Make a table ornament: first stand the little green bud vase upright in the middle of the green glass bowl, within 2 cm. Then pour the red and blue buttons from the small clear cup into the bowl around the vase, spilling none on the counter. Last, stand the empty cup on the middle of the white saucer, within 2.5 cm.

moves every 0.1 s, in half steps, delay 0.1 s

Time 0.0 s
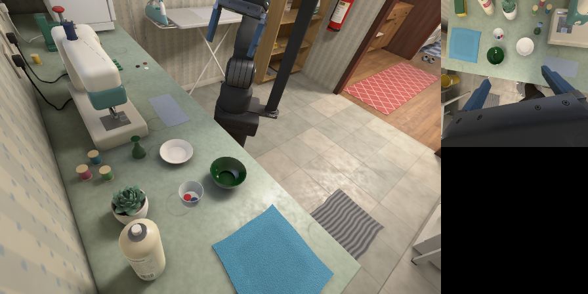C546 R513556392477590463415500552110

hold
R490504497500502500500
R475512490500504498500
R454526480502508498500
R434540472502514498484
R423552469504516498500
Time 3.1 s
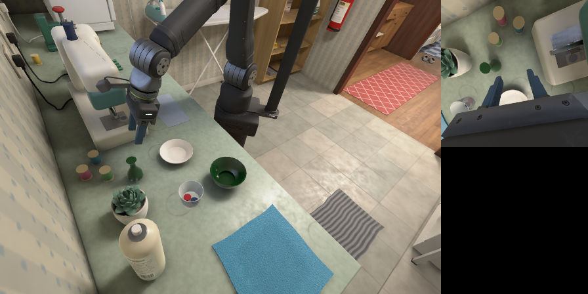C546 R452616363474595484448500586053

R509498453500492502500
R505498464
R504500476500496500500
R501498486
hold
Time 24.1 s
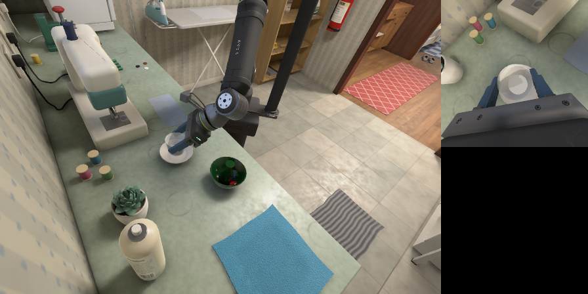C546 R478626370429571499499500600065

R500518500
R500514500
R500508500
hold
hold
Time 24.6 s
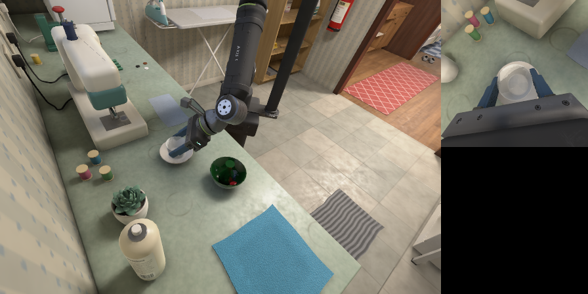C546 R478630370429571499499500600065

R500502500500500500522
hold
hold
hold
hold
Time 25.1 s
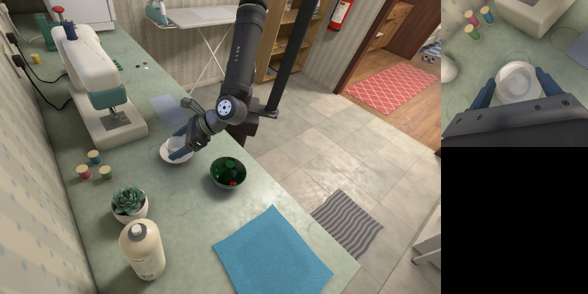C546 R478630370429571499499500600087

hold
R504490498500500498500
R512474499501500494500
R524454500499500486500
R534438501500500476500
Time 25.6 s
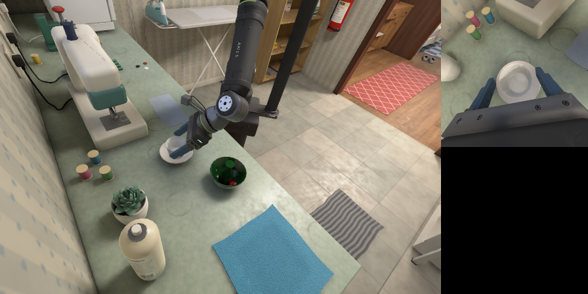C546 R479627370432573499499500600087

R540426502501500468500
R540420500501500464500
R536426499499500466500
R528440499500500474500
R520456502500500482500
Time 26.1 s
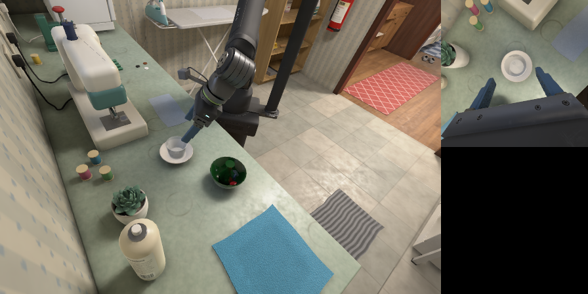C546 R489608370454589499499501600087

R512474501
R504486500
hold
R500498500
hold
